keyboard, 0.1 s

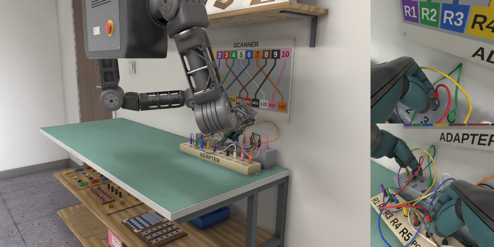R 168 357 1333, -51 82 26, 45 0 89, 0, tips 15 36 124, 16 59 125, 6 44 64, -10 43 56. L 158 322 1496, 57 82 -3, -3 -1 -100, 0, tips 15 -36 124, 16 -58 126, 7 -44 64, -10 -42 57. Base. Camera 444, 0 20 98, 100 0 0

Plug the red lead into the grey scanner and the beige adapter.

R> x1 L> x1
